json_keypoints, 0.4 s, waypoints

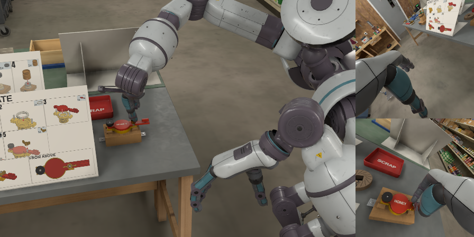R 757 -116 86, 1 -3 -100, -2 -100 3, 0, tips 11 51 149, 26 64 151, 9 56 78. L 480 496 265, 0 0 -100, -100 0 0, 119, tips 21 14 152, 30 -130 154, 6 -130 154. Base. Camera 606 1170 925, -1 -83 -55, -100 1 0
{"right": {"points": [755.6, -112.3, 205.9, 756.8, -105.9, 85.6, 756.4, -125.9, 86.2], "thumb": [10.8, 50.9, 149.2], "index": [25.9, 64.2, 151.3], "middle": [8.8, 56.3, 78.3]}, "left": {"points": [479.9, 495.7, 384.8, 410.4, 495.7, 264.9, 549.4, 495.7, 264.8], "thumb": [21.4, 13.5, 151.9], "index": [29.9, -129.6, 153.6], "middle": [5.7, -130.1, 154.5]}, "base": [0.0, 0.0, 0.000]}

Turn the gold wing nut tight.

{"right": {"points": [751.5, -109.4, 206.3, 749.2, -103.2, 86.1, 754.4, -122.5, 86.7], "thumb": [20.4, 40.9, 152.5], "index": [23.8, 75.5, 154.6], "middle": [8.8, 53.1, 87.5]}, "left": {"points": [479.5, 495.8, 385.1, 410.0, 495.8, 265.0, 549.0, 495.7, 265.1]}, "base": [-0.1, -0.6, 0.000]}
